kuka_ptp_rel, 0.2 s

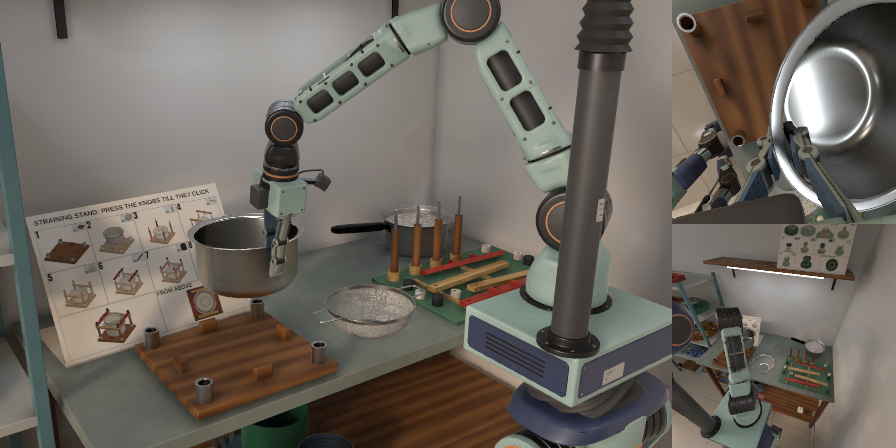R joints -28 27 18 101 -21 48 -32, 443 326 1050, 18 0 -98, 98 -2 18, 11. Torso joints 424. Base. Camera -655 961 1551, 77 -55 -32, -58 -82 1

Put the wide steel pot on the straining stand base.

PTP_REL {A1 -5.15, A2 1.78, A3 -0.41, A4 1.03, A5 -2.03, A6 -1.84, A7 6.71}
GRIP(0.0)
